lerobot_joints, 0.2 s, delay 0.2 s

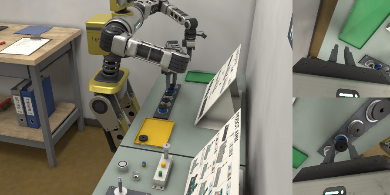R joints 76 5 -101 109 -107 83 -40, 276 49 62, 0 0 -100, -55 -84 0, 39. L joints 82 80 -97 122 81 -78 55, 340 331 102, 0 -1 -100, 21 -98 1, 20. Torso joints 432. Base. Camera 476 -1458 821, -19 85 -48, 98 21 -1
{"right_j1.pos": 75.8, "right_j2.pos": 5.4, "right_j3.pos": -100.8, "right_j4.pos": 109.4, "right_j5.pos": -107.5, "right_j6.pos": 83.5, "right_j7.pos": -40.4, "right_grip.pos": 35, "left_j1.pos": 82.1, "left_j2.pos": 79.6, "left_j3.pos": -97.3, "left_j4.pos": 122.0, "left_j5.pos": 80.9, "left_j6.pos": -77.8, "left_j7.pos": 55.3, "left_grip.pos": 18, "t1.pos": 431.8, "forward.pos": 0.0, "left.pos": 0.0, "turn_left.pos": 0.0}

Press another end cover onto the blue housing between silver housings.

{"right_j1.pos": 75.4, "right_j2.pos": 5.4, "right_j3.pos": -101.2, "right_j4.pos": 109.1, "right_j5.pos": -107.9, "right_j6.pos": 83.1, "right_j7.pos": -40.5, "right_grip.pos": 26, "left_j1.pos": 82.1, "left_j2.pos": 79.6, "left_j3.pos": -97.3, "left_j4.pos": 122.0, "left_j5.pos": 80.9, "left_j6.pos": -77.8, "left_j7.pos": 55.3, "left_grip.pos": 18, "t1.pos": 431.8, "forward.pos": 0.0, "left.pos": 0.0, "turn_left.pos": 0.0}
